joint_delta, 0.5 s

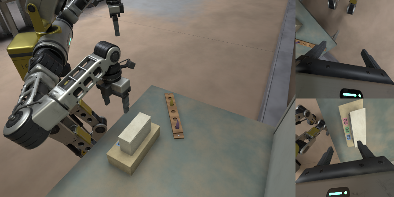R joints 125 91 -100 128 -75 109 -8, 285 -362 239, 1 0 -100, 74 -67 0, 76. L joints 127 32 -90 108 -54 98 -101, 330 89 343, 0 0 -100, 0 100 0, 110. Torso joints 407. Base. Camera 306 -907 728, 13 75 -65, 98 -19 -2

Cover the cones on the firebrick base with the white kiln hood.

R501502503502505504502500 B500500500
